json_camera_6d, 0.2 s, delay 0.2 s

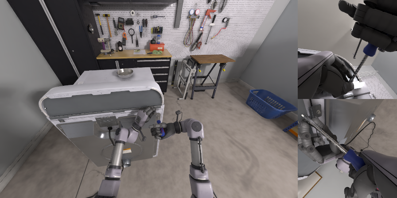R 1 147 533, -89 -25 -37, -44 64 63, 0, tips 3 29 123, 21 40 65, 5 39 65, -11 38 65, -26 34 60. L 34 76 657, 71 -42 56, -2 78 62, 7, tips 16 -37 124, 22 -62 125, 5 -56 126, -11 -37 59, -27 -36 54. Base. Head 0 40. Camera 1385, 0 -76 -64
{"right": {"position": [0.001, 0.147, 0.533], "rotation": [-0.078, -0.728, 0.681, -0.444, 0.637, 0.630], "gripper": 0.000, "thumb": [0.003, 0.029, 0.123], "index": [0.021, 0.040, 0.065], "middle": [0.005, 0.039, 0.065], "ring": [-0.011, 0.038, 0.065], "little": [-0.026, 0.034, 0.060]}, "left": {"position": [0.034, 0.076, 0.657], "rotation": [0.700, 0.459, -0.547, -0.025, 0.781, 0.624], "gripper": 0.007, "thumb": [0.016, -0.037, 0.124], "index": [0.022, -0.062, 0.125], "middle": [0.005, -0.056, 0.126], "ring": [-0.011, -0.037, 0.059], "little": [-0.027, -0.036, 0.054]}, "base": [0.000, 0.000, 0.000], "head": [0.001, 0.698]}

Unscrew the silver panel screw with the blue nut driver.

{"right": {"position": [0.000, 0.142, 0.539], "rotation": [-0.040, -0.734, 0.679, -0.397, 0.635, 0.663], "gripper": 0.000, "thumb": [0.004, 0.031, 0.122], "index": [0.022, 0.043, 0.063], "middle": [0.005, 0.041, 0.063], "ring": [-0.011, 0.039, 0.056], "little": [-0.027, 0.038, 0.054]}, "left": {"position": [0.035, 0.072, 0.659], "rotation": [0.700, 0.460, -0.547, -0.025, 0.780, 0.625], "gripper": 0.000, "thumb": [0.016, -0.042, 0.123], "index": [0.022, -0.062, 0.125], "middle": [0.005, -0.053, 0.124], "ring": [-0.011, -0.036, 0.060], "little": [-0.027, -0.035, 0.055]}, "base": [0.000, 0.000, 0.000], "head": [0.001, 0.699]}
